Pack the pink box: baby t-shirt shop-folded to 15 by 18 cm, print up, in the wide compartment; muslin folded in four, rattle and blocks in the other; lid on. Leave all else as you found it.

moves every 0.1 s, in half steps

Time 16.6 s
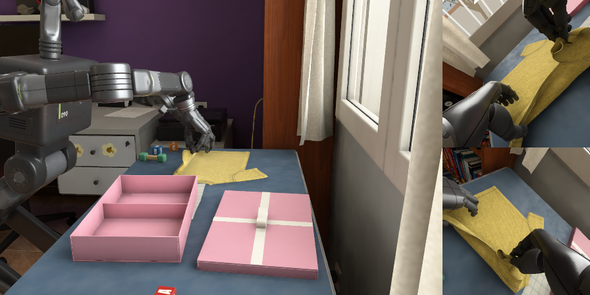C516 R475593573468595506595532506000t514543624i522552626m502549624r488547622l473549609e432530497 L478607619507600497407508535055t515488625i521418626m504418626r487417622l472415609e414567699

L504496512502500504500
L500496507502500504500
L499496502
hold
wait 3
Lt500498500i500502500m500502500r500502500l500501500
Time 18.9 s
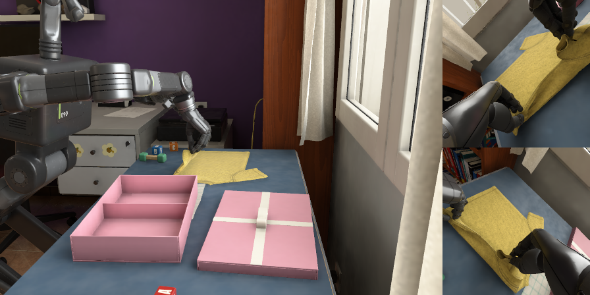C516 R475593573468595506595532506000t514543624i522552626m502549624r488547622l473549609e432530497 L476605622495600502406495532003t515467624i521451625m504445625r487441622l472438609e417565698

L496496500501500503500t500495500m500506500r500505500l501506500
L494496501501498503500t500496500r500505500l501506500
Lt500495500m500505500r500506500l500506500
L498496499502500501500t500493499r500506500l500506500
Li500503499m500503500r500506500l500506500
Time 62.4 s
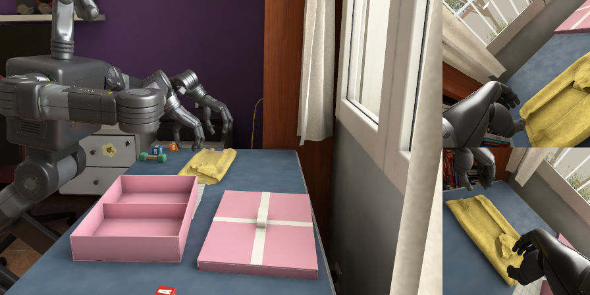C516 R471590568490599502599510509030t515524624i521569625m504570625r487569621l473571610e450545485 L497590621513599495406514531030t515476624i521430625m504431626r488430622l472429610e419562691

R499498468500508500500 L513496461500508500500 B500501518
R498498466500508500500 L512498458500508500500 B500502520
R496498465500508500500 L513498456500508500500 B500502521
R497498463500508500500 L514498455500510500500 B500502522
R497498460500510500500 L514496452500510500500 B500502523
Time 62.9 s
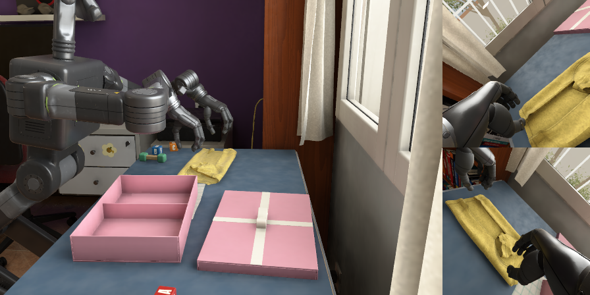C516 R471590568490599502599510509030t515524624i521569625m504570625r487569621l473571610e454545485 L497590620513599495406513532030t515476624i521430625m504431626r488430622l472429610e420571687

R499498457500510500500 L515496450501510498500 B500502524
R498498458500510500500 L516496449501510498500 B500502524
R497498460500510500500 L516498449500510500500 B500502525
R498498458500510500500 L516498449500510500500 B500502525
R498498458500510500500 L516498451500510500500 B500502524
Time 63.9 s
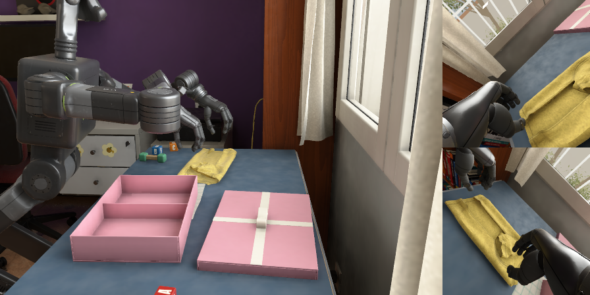C516 R471590568490599503599510509030t515524624i521569625m504570625r487569621l473571610e463545486 L497590620513599496406514532030t515476624i521430625m504431626r488430622l472429610e420579681

R499498468500508500500 L511498464498508499500 B500502517
R498498473500506500500 L509496468500506500500 B500501516
R498498477500506500500 L508496472500506500500 B500501514
R497498479 L506498475 B500501512
R499498483500504500500 L506498480500504500500 B500501509
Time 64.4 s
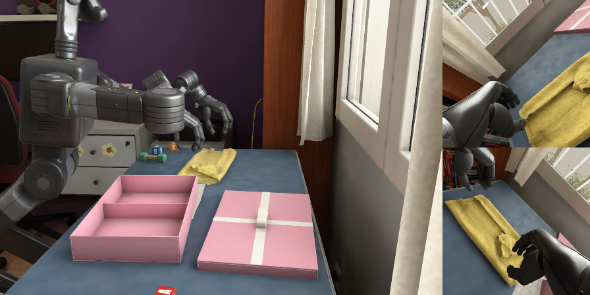C516 R471590568489599503599510509030t515524624i521569625m504570625r487569621l473571610e465545486 L497590620513599495406514532030t515476624i521430625m504431626r488430622l472429610e419581680

R499498487 L504498486 B500501507
R498498492 L502498489 B500501505
hold
hold
hold
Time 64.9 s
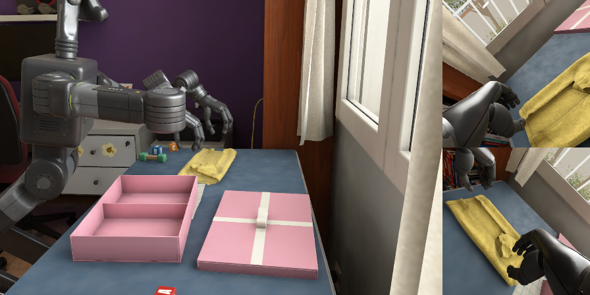C516 R471590568489599503599510510030t515524624i521569625m504570625r487569621l473571610e466545486 L497590620513599495406513531030t515476624i521430625m504431626r488430622l472429610e419581680

R500498507500494500500t500496500i500504500m500504500r500505500l500504500 L500498500500508500500t500504500i500496500m500496499r500496500l500496500
R503500518500488500500 L503500499500514500500
R503500525501486498500 L506500502502520501500m500497500
R504500528501484498500 L506500502502522501500
R504500531501482498500 L506500502502526501500
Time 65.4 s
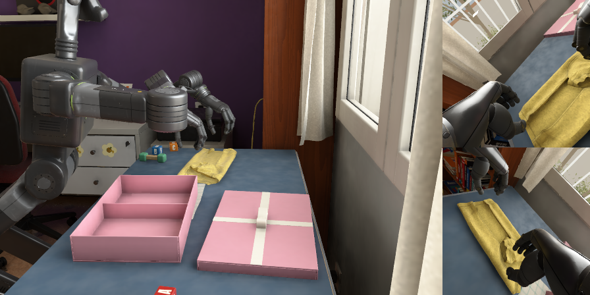C516 R472590574490599502597510521038t515521624i521573625m504574626r487574621l473575610e466545489 L498590620511599494412512546038t515480624i521426625m504427625r488426622l472425610e419580680

R505500534501480498500 L506502502502528501500
R505500536499478497500 L508500503501528498500
R506500539499476497500 L509500501500530500500
R505500541501474498500 L509502501502532501500
R507500542501474498500 L509502501502534501500
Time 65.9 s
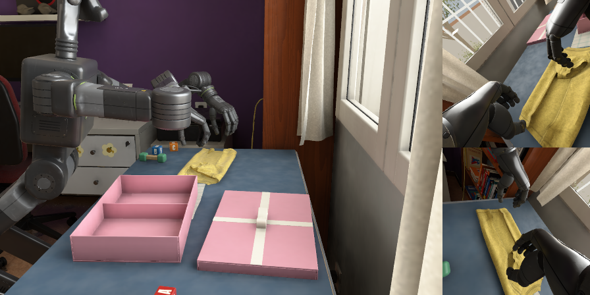C516 R474591584491600499591509541038t515521624i521573625m504574626r487574621l473575610e468545495 L501591621509599493428511568038t515480624i521426625m504427625r488426622l472425610e421577680

R507500542501474498500 L509502501502536501500
R506500544501474498500 L509502501502536501500
R506500544501474498500 L509502501503536499500
R506502546501472498500 L509502501503536499500
R507502545501472498500 L509502501502534501500
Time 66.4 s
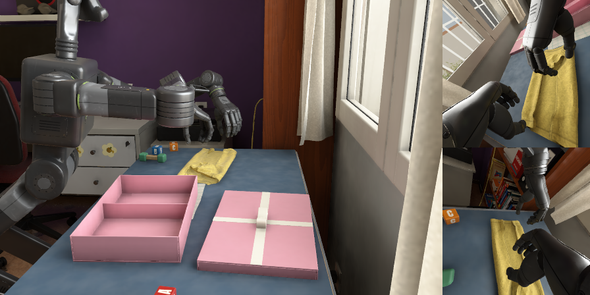C516 R476592596492600497578508562038t515520624i521573625m504574626r487574621l473575610e470545502 L504593622506600492454509588038t515480624i521426625m504427625r488426622l472425610e426575677

R506502546501472498500 L512502500502536501500
R507500545501472498500 L510502499503536502500
R506500544501474498500 L509500501504534500500
R507500542502474497500 L509500501503532499500
R504500543502474497500 L507502500502532501500
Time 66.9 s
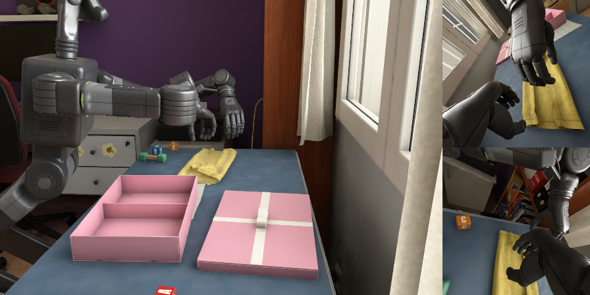C516 R479593608495600496560506580038t515520624i521573625m504574626r487574621l473575610e471546510 L506594622502600493483507598038t515480624i521426625m504427625r488426622l472425610e434571671

R506500539501476498500 L507502500502530501500
R506500539501476498500 L507500500503528499500
R505500536501478498500 L507500500502524501500
R505500534501480498500 L506500499502522501500
R502500530501482498500 L504500500503520499500
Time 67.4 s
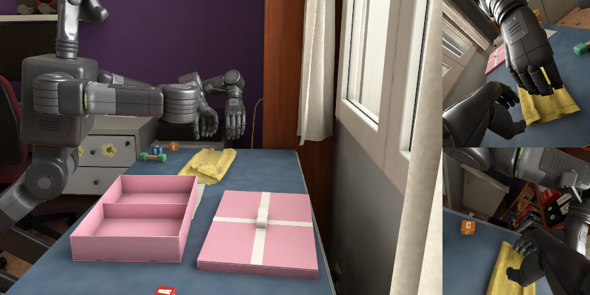C516 R481593618497600495543506590038t515520624i521573625m504574626r487574621l473575610e471546519 L508595623500600494507506600038t515480624i521426625m504427625r488426622l472425610e440566664

R504500528501482498500 L504500498503518499500
R504498524501484498500 L501502498502514501500
R502500523501486498500 L498506496500510500500
R504506517500490500500 L497508498500506500500
R504512512500494500500 L497508498500504500500
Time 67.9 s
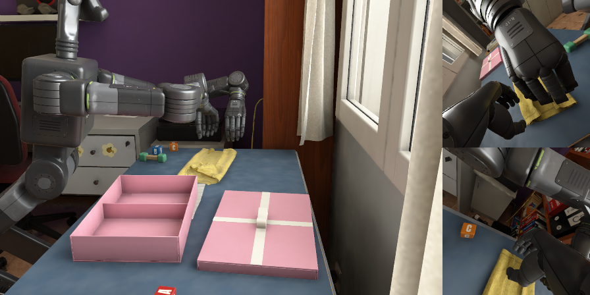C516 R482595625498600495531506595038t515520624i521573625m504574626r487574621l473575610e470547525 L509597623499600495517506598038t515480624i521426625m504427625r488426622l472425610e443564661

R505514510500496500500 L497508498499506502500
R505516510500496500500 L498508496497506501500
R505516510500494500500 L498508496498506499500
R505516510 L497508498500506500500
R501508506501498498500
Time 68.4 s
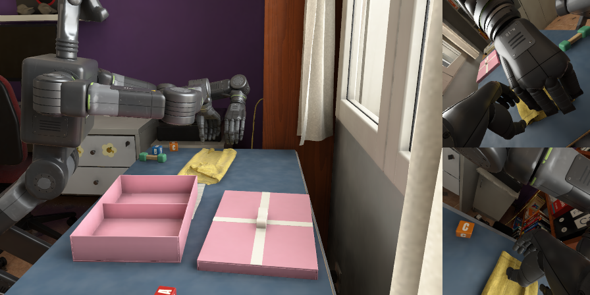C516 R484599628498600494528506596038t515520624i521573625m504574626r487574621l473575610e469550529 L509599622498600493522507597038t515480624i521426625m504427625r488426622l472425610e444564659

hold
hold
hold
hold
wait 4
R498502499 L497504498
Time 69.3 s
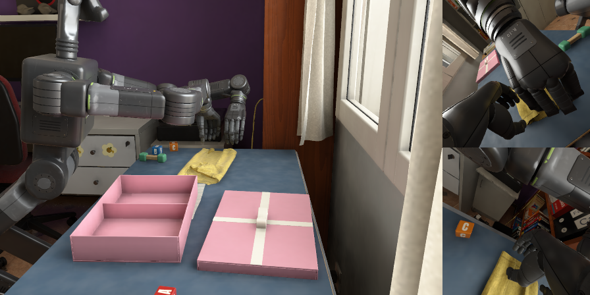C516 R484599628499600495527505596038t515520624i521573625m504574626r487574621l473575610e469550529 L509599622498600493522507597038t515480624i521426625m504427625r488426622l472425610e444564659

R498508499 L497510498498500499500
R497514498500498500500 L497514498
R497516498 L497514498
R498518499 L497518498
R498520499 L498520496499500502500
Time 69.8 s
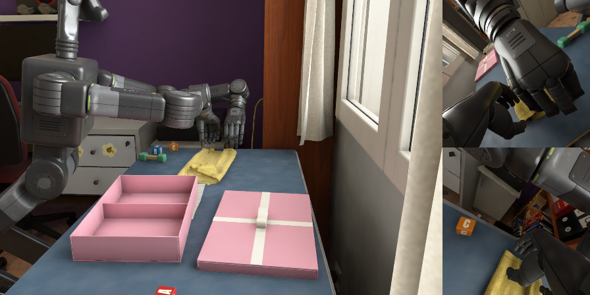C516 R483604628499600495527505596038t515520624i521573625m504574626r487574621l473575610e469552529 L508604622498600493522508597038t515480624i521426625m504427625r488426622l472425610e443566659

R498520499 L498520496
R499520497500498500500 L497520498498500499500
R499518497 L497518498498500499500
R498516496 L497516498
R498514499 L497514498
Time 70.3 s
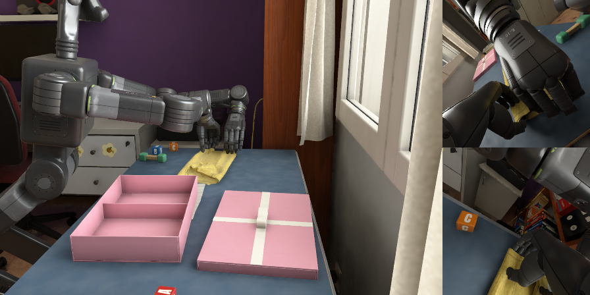C516 R483609628499600495526506596038t515520624i521573625m504574626r487574621l473575610e468555529 L508609622498600491522509597038t515480624i521426625m504427625r488426622l472425610e443569658

R499512497 L497512498
hold
hold
hold
R498500496t500505500i500496500m500495499r500496500l500496500 L497502493t500496501i500504501m500505500r500505500l500504500
R497500493m500495500 L496502491
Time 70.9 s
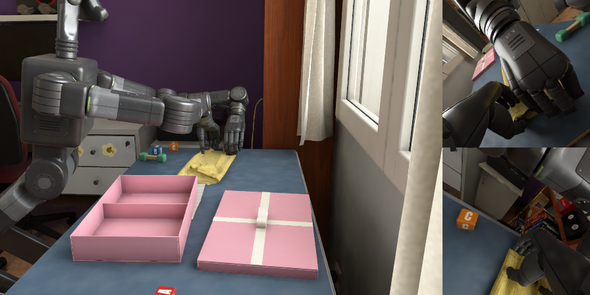C516 R483611628499600495526505596034t515522624i521571625m504571625r487572621l473573610e468556529 L508610622498600491522509597036t515480625i521428626m504429625r488429622l472427610e442569658

R496500491i500496500m500495500r500496500 L495502490t500495500i500505500m500505500r500506500l500504500
R497498489t500504500i500496500m500496500r500496500l500495500 L495502490t500493500i500507500m500505500r500506500l500505500
R497498489i500496500m500495500r500496500 L496502488t500493500i500507500m500505500r500506500l500505500
R496498491t500503500i500496500m500495500r500496500l500495500 L496502488t500494500i500506500m500505500r500506500l500505500
R496498491t500503500i500496500m500495500r500496500l500494500 L495502490t500493500i500507500m500505500r500506500l500506500
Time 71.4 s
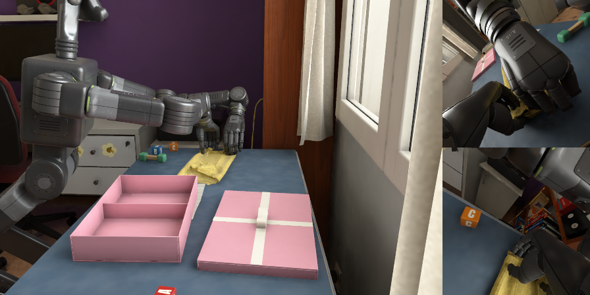C516 R483611626499600495526505596021t515528624i521565625m504564625r487566621l472566610e468556527 L507610620498600491522509597021t515474625i521437626m504437625r488438622l472434610e442570657

R496498491t500503500i500496500m500495500r500496500l500494500 L496502491t500493499i500507499m500505500r500506500l500506500
R498498492t500503500i500496500m500495500r500496500l500494500 L496502491t500492499i500507499m500505500r500506500l500506500
R498498492t500503500i500496500m500495500r500496500l500494500 L496502491t500493499i500507499m500505500r500506500l501506500
R496498491t500503500i500496500m500495500r500496500l500494500 L496500491t500495500i500505500m500505500r500506500l501506500
R496500491t500503500i500496500m500495500r500496500l500494499 L496500491t500495500i500505500m500505500r500506499l500506500
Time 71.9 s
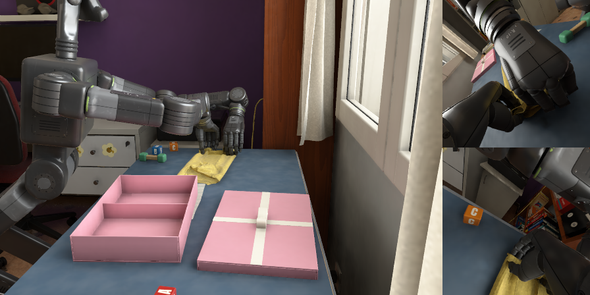C516 R482610624499600495526505596010t515533624i521559625m504557626r487560621l472556610e469556525 L507610618498600491522509597005t515466625i521446626m504445625r488448622l473444610e442571657

Rt500503500i500495500m500494499r500495500l500494499 Lt500494500i500505500m500505500r500506499l500506499
Rt500504500i500495500m500494499r500495500l500494500 L498502496t500492499i500506499m500505500l500506499
Rt500504500i500494500m500494500r501495500 Lt500497499i500506499m500505500
R499500497t500505500i500494500m500494500r501495500l501497500 Lt501493498i500503499m500502499
Rt500501500i500492499m500493499r500495500 Lt502477493i499511496m500505497
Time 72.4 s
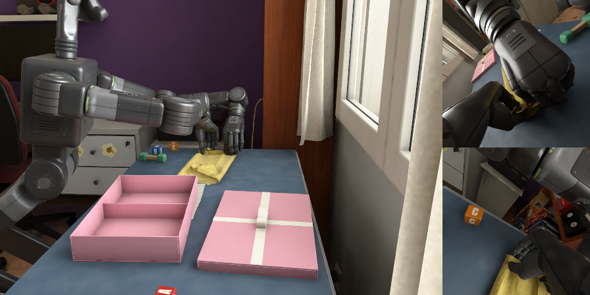C516 R482610624499600495526505597006t515532625i521555627m504552627r488552622l472549609e469556525 L507610617498600491522509597002t515467626i521450625m504449626r488453621l472451609e442571657

Rt500504499m500496498r500495500 Lt504462484i498517492m501508495
Rt502521493i499488495m501492496r500495500 Lt506453474i497523488m501512493
Rt504537485i498481492m501489494
Rt506546476i497476488m502486492 Lt506456475i497526487
L498502499i497526487m503511494
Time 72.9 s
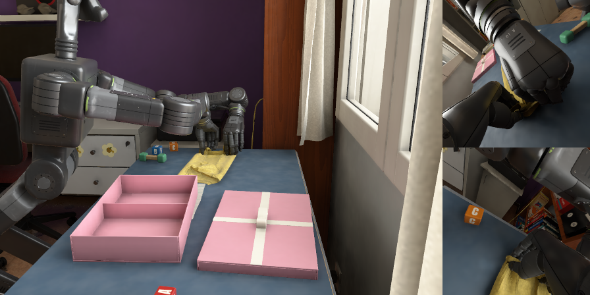C516 R482610623499600495526505597002t515534625i520553626m501550627r487547622l473549609e469556525 L507610617498600491522509597000t515462625i521448626m502450625r488453621l472451609e442571657

Rt506544476i498474487m504485492 Lt506456475
Rt506544476 Lm503511494
Rt506545476
R499498497 L498498499i496527486m503512494
R498482496503500499500 L498484496503500499500
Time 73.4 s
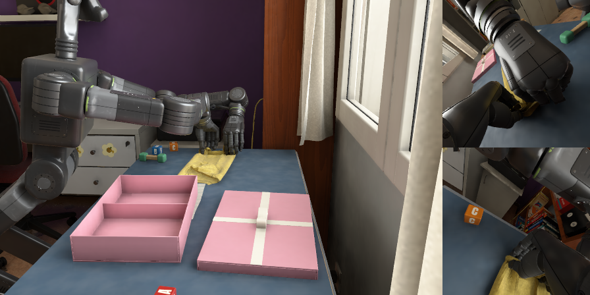C516 R482610623499600495526506596002t516535625i522553626m504551627r487548622l473549609e469556525 L507610617498600491522509597000t516461625i522448626m506449626r488453621l472451609e442571657

R497466493506500499500 L497468493506500499500e505484508
R496458491506500499500 L496460491508500498500
R495460490504500500500 L496460488508500498500
R495464485504500500500 L493462484506500499500
R496466481506500499500 L496464481506500499500
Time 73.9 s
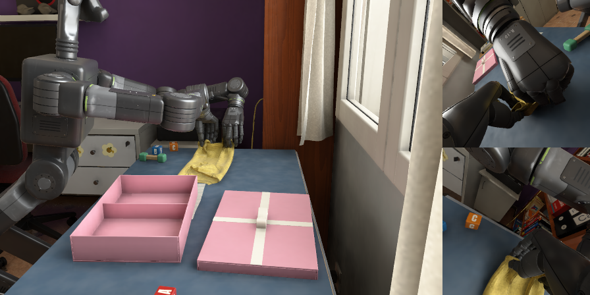C516 R482601621500600499526501597002t516535625i522553626m503552628r487547622l473549609e470552520 L506601615499600497522503597000t516462625i523448626m508449626r488453621l472451609e443567658

R493466477 L495466478508500498500
R493468474504500500500 L493468474508500498500
R491470473504500500500 L492468471507500497500
R492470471506500499500 L491470469506500499500
R491470469 L491472466507500500500
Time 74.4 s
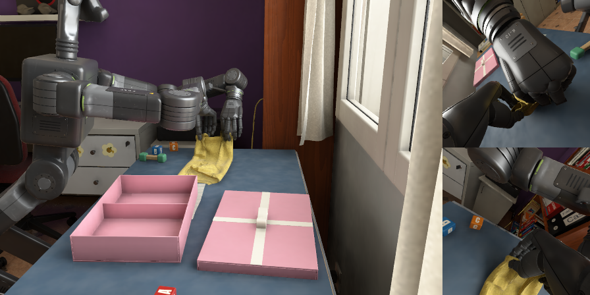C516 R480593614501600504526496597002t516535625i522553626m503552628r487547622l473549609e470549512 L505593608501600503522497597000t516462625i523448626m508449626r488453621l472451609e445565657

R491474466503500499500 L491474466508500498500
R490478463504500500500 L492476464508500498500
R491478461506500499500 L490478460507500497500
R491480459 L489480458506500499500
R491482459503500499500 L491482459507500500500
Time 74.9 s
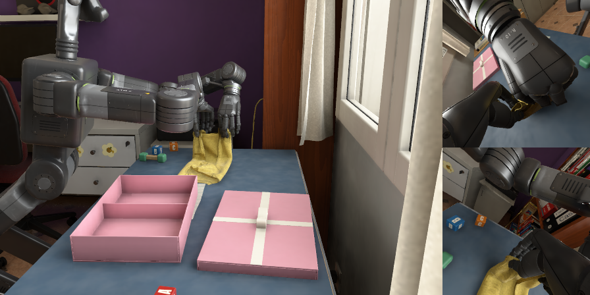C516 R478587605502600507526493596002t516535625i522553626m503552628r487547622l473549609e469548501 L503588598502599510522490597000t516462625i523448626m508449626r488453621l472451609e447562652

R489486458504500500500 L489484458508500498500e512476484
R489488458506500499500 L489486458507500497500e511470490
R487490457 L488488455507500497500
R487492457503500499500m502483490 L488492455506500499500
R488496455504500500500 L490496456507500500500
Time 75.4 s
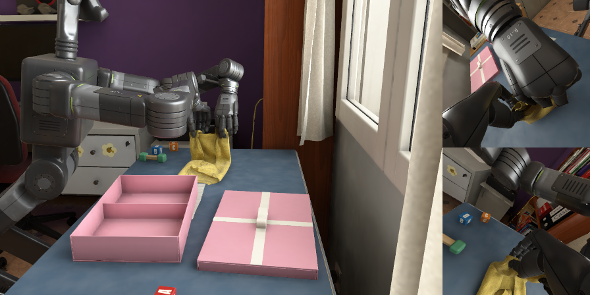C516 R476585593502599511526489596002t516536625i522553627m503552628r487547622l473549609e466548488 L500585587504599517522483596000t516462625i523448626m508449626r488453621l472451609e450557648

R490496460504500500500 L491496461506500499500
R493498477 L492496476504500498500
hold
R499498502
hold
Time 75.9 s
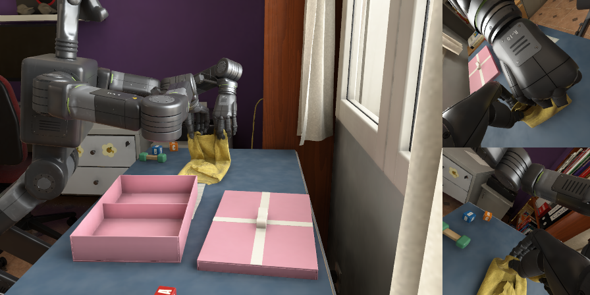C516 R475585589502599513526487596002t516536625i522553627m503552628r487547622l473549609e464548482 L500585583505598519521480596000t516462625i523448626m508449626r488453621l472451609e451557644

hold
R497498501501500498500
R497498501
L498498503
hold
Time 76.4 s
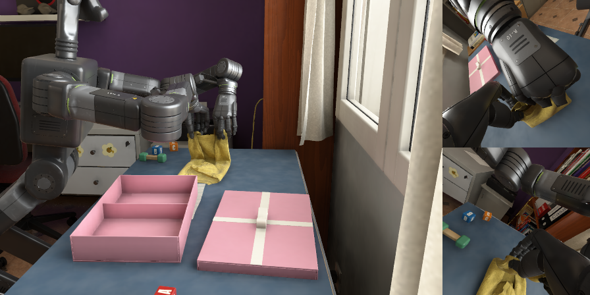C516 R475585589503599513525487596002t516536625i522553627m503552628r487547622l473549609e463548482 L500585583505598519521480596000t516462625i523448626m508449626r488453621l472451609e451557644

hold
hold
hold
R493500484 L493500484503500499500
R491500469503500499500 L491502469506500499500
R490502460506500499500 L490502460508500498500
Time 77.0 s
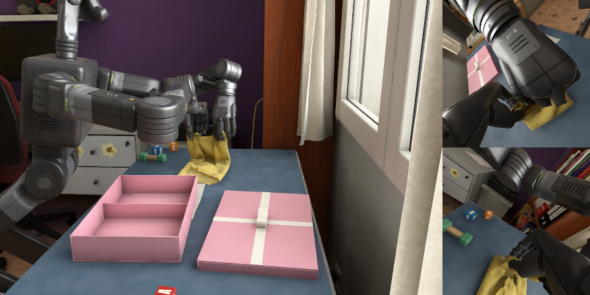C516 R474585585503599514526485596002t516536625i522553627m503552628r487547622l473549609e462549479 L499586579505598521521478595000t516462625i523448626m508449626r488453621l472451609e452557642

R488504462 L490502460508500498500
R489508465503500499500 L490506463506500499500
R490508468503500499500 L491508466506500499500
R491510469503500499500 L491510469506500499500
R491512469503500499500 L491512469507500497500
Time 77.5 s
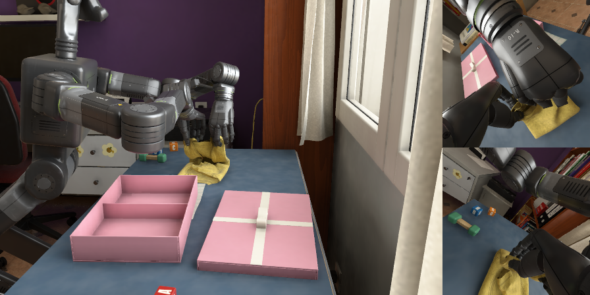C516 R472588576504598517525482595002t516536625i522553627m503552628r487547622l473549609e455551468 L497588570506596527521472594000t516462625i523448626m508449626r488453621l472451609e453556634

R492514471506500499500 L492512471507500497500
R491514473 L491514473506500499500
R492516476503500499500 L492516476506500499500e505488482
R492518479503500499500 L493518477506500499500e504480486
R493518481504500498500e480488476 L494516480507500497500e505482484
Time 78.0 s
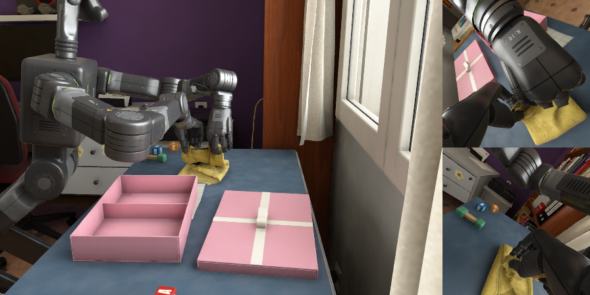C516 R471593569505598521525478594002t516536625i522553627m503552628r487547622l473549609e448553460 L495593563507594533521466592000t516462625i523448626m508449626r488453621l472451609e454554629

R493518481504500498500e486468477 L493518481e502490482
R493520484504500500500e488464481 L493520484506500499500e501492484
R494520487504500500500e490470486 L494520487506500499500e502492482
R496522491503500499500e492480490 L495522490507500497500e502494485
R495522492504500498500e493488493 L497520493507500497500e501494487
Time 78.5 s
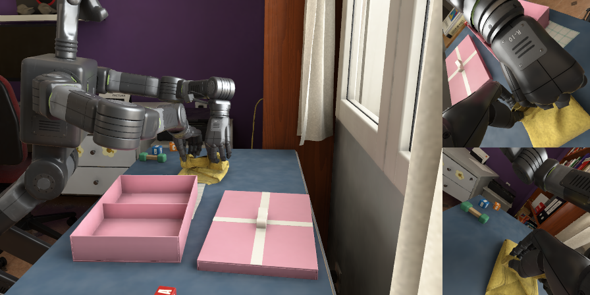C516 R470598565505597525525475593002t516536625i522554627m503552628r487547622l473549609e445546456 L494599559509592538520461590000t516462625i523448626m508449626r488453621l472451609e454552625

R496524495e494496494 L496522495506502499500e501496487
R495520497503500499500e496502495 L498520496506502499500e501496487
R498512499503500499500 L498512499e501498491
hold
hold
hold
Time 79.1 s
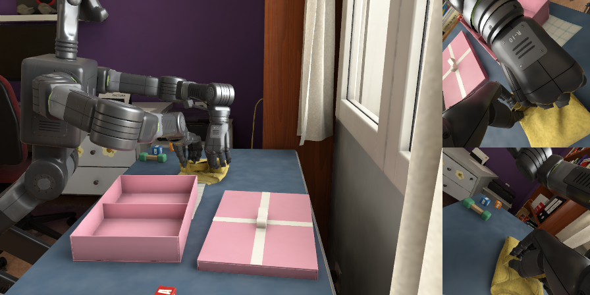C516 R470602564506596527525472593002t516536625i522554627m503552628r487547622l473549609e444546455 L494602558510591541520458588000t516462625i523448626m508449626r488453621l472451609e455551623

hold
hold
R497498505
hold
R498498503
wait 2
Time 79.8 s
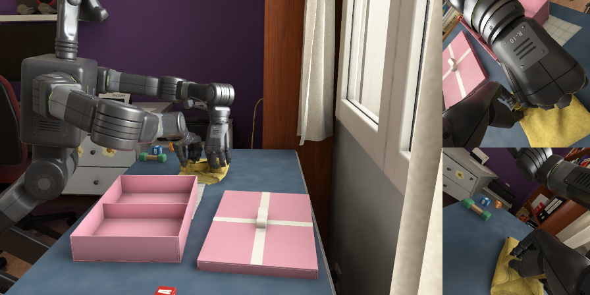C516 R470602565506596527525472593002t516536625i522554627m503552628r487547622l473549609e445546455 L494602558509591541520458588000t516462625i523448626m508449626r488453621l472451609e455551623

R498500506497502501500 L499500502
R499500509494502501500 L500502504e500492500
R499502509494502501500 L500502504e502488501
R497502508494504501500 L500500504e502488501
R497504508493504503500 L497502505
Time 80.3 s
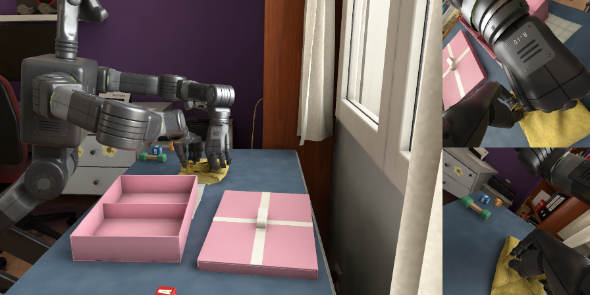C516 R470603566505597523527477593002t516536625i522554627m503552628r487547622l473549609e447546457 L494603559509591541520458588000t516462625i523448626m508449626r488453621l472451609e455549623

R499500509493504503500 L498500503
L498502503
R498498503
hold
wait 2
L499496502
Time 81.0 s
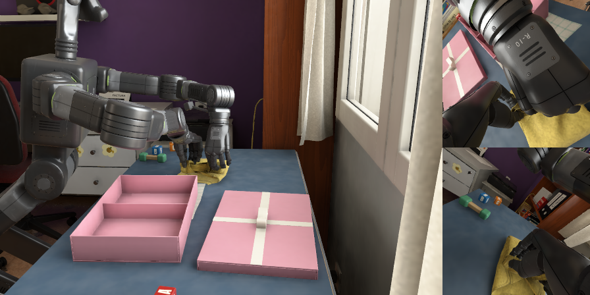C516 R470603567504598520529479593002t516536625i522554627m503552628r487547622l473549609e448546459 L494604559509591541520458588000t516462625i523448626m508449626r488453621l472451609e455549624

R497498498497500501500t504537481i497477489m502487492r500502500l499503500 L498496499494498501500t504462479i496522489m497510494r499498501l499498501
R496496495492500502500t501517493i498494497m501501497r499511501l498510501 L498494499487498501500t501483492i498505497m496498498r499491501l498491502
R496496495489500503500t499495499i499510499m500510497r499522502l499517501 L498496499483500504500t499507499i499488499m497487500r499479502l500480501
R497496498490500501500t499488500i500515500m498513499r500515500l500517500 L498494499483500504500t499515500i499484500m498488499r500484500e499500516
R495498497492502502500t500485500i500516498m499515498r501508499l501510499 L498496496483500504500t499519501i499484499m499484500r501492499l501490499
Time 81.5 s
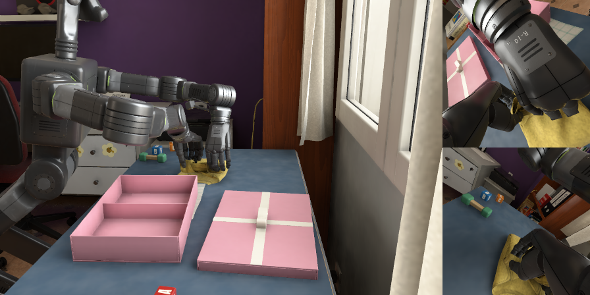C516 R469603566503599514529485595014t515533624i521562626m504561626r487565623l471565610e449545460 L494603558507595532521468592012t515466624i522438626m505439625r487436623l471434610e454551627

R496496495492502502500i500509498m499509499r501504498l501507499 L498494496485500502500t500511500i499491499m499491500r501495499l501494499e499498516
R496496495490500501500t500497500i500502499 L495498497483500504500t500503500i500498499m500496500
R498496496489500503500m500500501 L497496498483500504500i500501500r500496500
R495496497491500504500i500498501 L498496496483500504500m500501500
R496496495492502502500r500501500 L498496496485500502500
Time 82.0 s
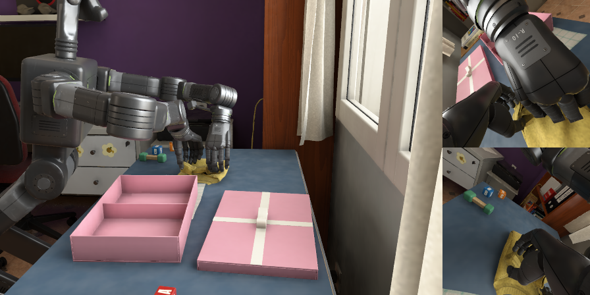C516 R469603564501600506530494595031t515524624i521570625m504570625r488569621l472571609e451542461 L494603556504598518521482596030t515476624i521430625m504431625r487430622l472428609e454553632

R495498490493502500500t500506500i500499500m500499500r500496500l500496500 L496498491489500503500
R493498484t500501500r500501500l500501500 L493500484492500502500
R493500481t500499500r500501500 L493498481493500503500
R493500481499502502500 L493498481494500501500
R493500481497502501500 L495498482493500500500
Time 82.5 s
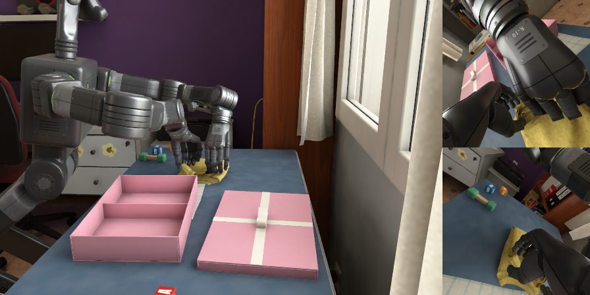C516 R468603559500600503531497595030t515525624i521569625m504569626r488570622l472572609e449542459 L493603552502599510522490597030t515476624i521431625m504431625r487430622l472428609e453555631

R495498482 L496498483493500500500
R495498482498502499500 L493500484494500501500e501498491
R492498483 L495500482494500501500e503492492
R493500481497502501500 L495498482494500501500e503494492
R493500481 L495498482492500502500e501496491
